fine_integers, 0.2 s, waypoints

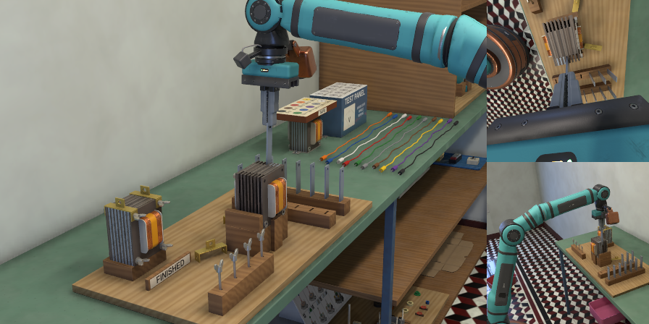R 793 109 288, 0 5 -100, 99 15 1, 3. Base. Camera -61 1214 653, 61 -73 -31, -77 -64 -3
79319,10851,28756,-20212,-23568,-612,290,0,0,0

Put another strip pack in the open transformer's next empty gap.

79288,11248,24958,-20217,-23574,-613,0,5,-11,1
